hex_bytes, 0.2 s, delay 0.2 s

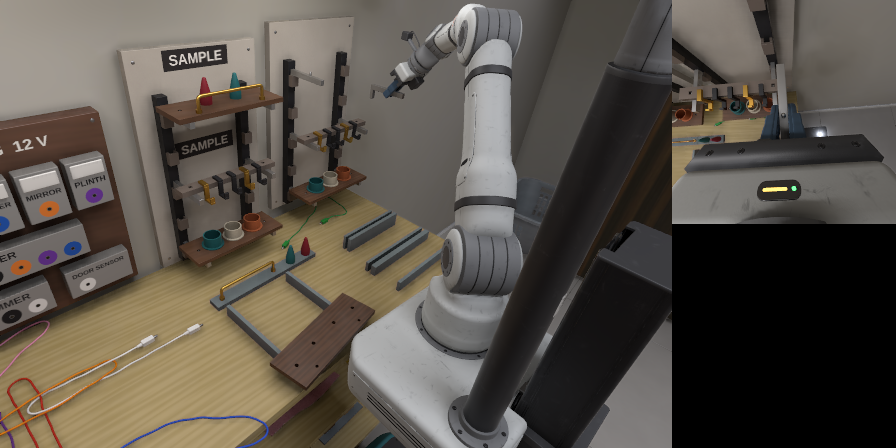R 191 361 1282, -46 77 45, 69 0 72, 11. Base. Camera 793, 4 55 83, 100 -8 0

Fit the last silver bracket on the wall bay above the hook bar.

9537B179E800800800FFF800800800
